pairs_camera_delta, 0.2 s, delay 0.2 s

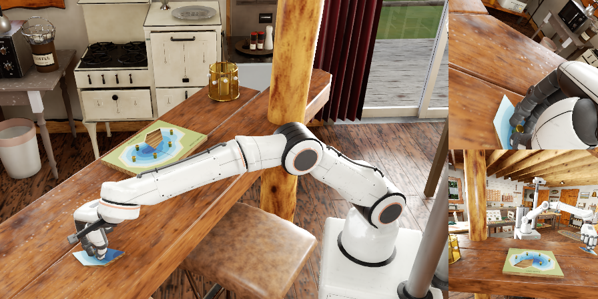R -332 266 1164, -3 82 58, -67 -44 60, 2, tips 21 54 175, 34 81 178, 8 76 177, -15 61 80, -31 59 72. Base. Camera 895, 0 -83 -55

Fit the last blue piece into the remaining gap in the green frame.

position x=+0 y=-2 z=-1 rotation rx=+0.2 ry=+0.0 rz=-0.2 grip=+4 thumb thumb_x=+0 thumb_y=-3 thumb_z=+0 index index_x=+0 index_y=+3 index_z=+0 middle middle_x=+0 middle_y=+2 middle_z=+0 ring ring_x=+0 ring_y=+0 ring_z=+0 little little_x=+0 little_y=-1 little_z=+0 | base forward=+0 left=+0 turn_left=+0.0
